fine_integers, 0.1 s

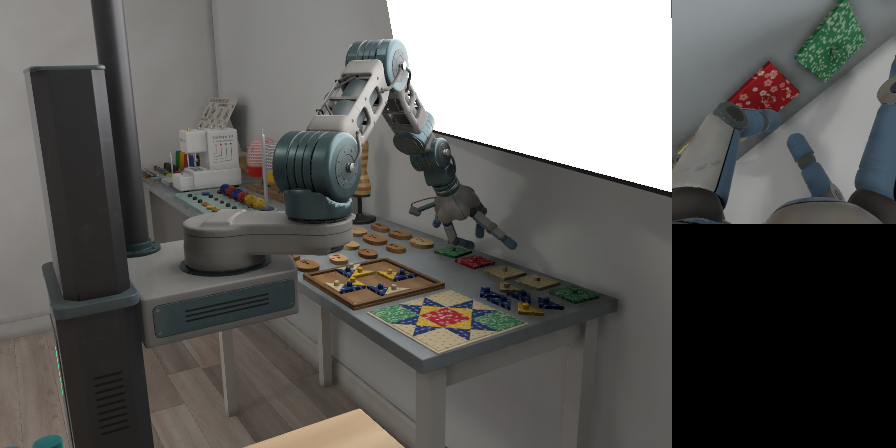R 720 113 67, 55 5 -83, 83 6 56, 17, tips 0 -18 158, 124 0 138, 0 18 157, -123 0 139. Base. Camera -245 -963 465, 46 85 -24, 87 -48 -3
72039,11329,6657,18190,19700,6036,1686,0,-1784,15771,12381,0,13819,0,1802,15730,-12349,0,13865,0,0,0

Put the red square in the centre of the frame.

72463,11299,6714,18262,19320,6014,1738,0,-1789,15769,12301,0,13898,0,1823,15732,-12319,0,13882,5,0,4
